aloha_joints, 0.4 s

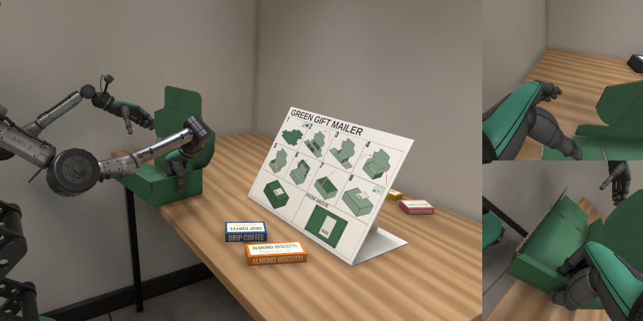R joints 51 16 -23 65 66 -95 -77, 557 -127 818, -1 2 -100, -9 100 2, 19, tips 15 14 125, 23 47 125, 2 49 126, -12 60 120, -28 86 109. L joints 19 23 2 112 32 -68 49, 577 225 918, 30 -60 -74, -90 -44 -1, 96, tips 15 12 123, 21 -106 124, 4 -106 126, -13 -107 122, -28 -105 102. Torso joints 240. Base. Camera 158 -1134 1265, 50 80 -32, 85 -53 1
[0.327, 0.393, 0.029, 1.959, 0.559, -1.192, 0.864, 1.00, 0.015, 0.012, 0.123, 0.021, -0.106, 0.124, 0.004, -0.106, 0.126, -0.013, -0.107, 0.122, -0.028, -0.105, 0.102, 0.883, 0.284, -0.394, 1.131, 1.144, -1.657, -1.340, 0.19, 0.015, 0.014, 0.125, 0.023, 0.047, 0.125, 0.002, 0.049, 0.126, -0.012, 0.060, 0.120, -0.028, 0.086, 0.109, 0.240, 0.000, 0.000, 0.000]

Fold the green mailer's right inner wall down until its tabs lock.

[0.327, 0.393, 0.029, 1.959, 0.559, -1.192, 0.864, 1.00, 0.015, 0.012, 0.123, 0.021, -0.106, 0.124, 0.004, -0.106, 0.125, -0.013, -0.107, 0.122, -0.028, -0.105, 0.102, 0.883, 0.284, -0.396, 1.134, 1.142, -1.657, -1.338, 0.00, 0.019, 0.049, 0.116, 0.019, 0.031, 0.117, 0.005, 0.037, 0.119, -0.012, 0.058, 0.120, -0.028, 0.083, 0.109, 0.240, 0.000, 0.000, 0.000]
